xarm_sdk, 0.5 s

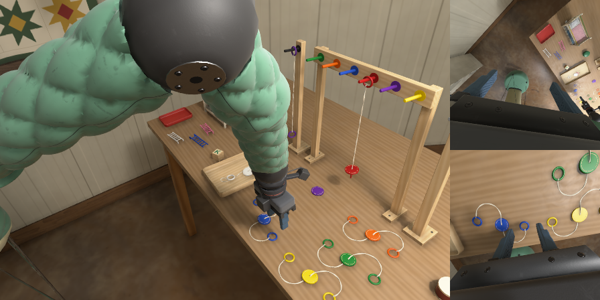R 439 -737 82, 9 -7 -99, -62 -78 -1, 46. L 807 -3 605, 0 0 -100, 0 -100 0, 110. Camera -134 -871 781, 72 33 -61, 34 -93 -10
right.set_servo_cartesian([438.7, -737.2, 82.1, -179.6, -6.6, -38.4])
right.set_gripper_position(359)
left.set_servo_cartesian([807.2, -2.9, 604.5, -179.9, 0.1, 0.0])
left.set_gripper_position(850)

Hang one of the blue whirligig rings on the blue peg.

right.set_servo_cartesian([426.5, -727.3, 59.1, -179.8, -0.1, -38.5])
left.set_servo_cartesian([805.8, -2.8, 605.5, -179.9, 0.0, 0.0])
